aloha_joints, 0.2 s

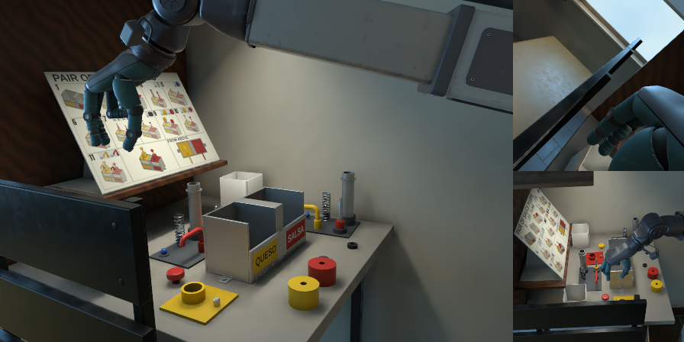R joints -12 105 201 -7 -62 11, 827 152 312, 11 0 -99, 99 3 11, 37, tips 15 18 122, 23 71 123, 6 69 123, -8 31 78, -18 33 71. Torso joints 705. Base. Camera 385 603 388, 40 -89 -22, -91 -41 -3
[-0.201, 1.829, 0.201, -0.130, -1.082, 0.186, 0.39, 0.015, 0.018, 0.122, 0.023, 0.071, 0.123, 0.006, 0.069, 0.123, -0.008, 0.031, 0.078, -0.018, 0.033, 0.071, 0.705, 0.000, 0.000, 0.000]

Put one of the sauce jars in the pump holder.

[-0.135, 1.773, 0.212, -0.084, -0.990, 0.108, 0.28, 0.015, 0.026, 0.122, 0.023, 0.066, 0.123, 0.006, 0.067, 0.123, -0.008, 0.031, 0.078, -0.018, 0.033, 0.071, 0.705, 0.000, 0.000, 0.000]
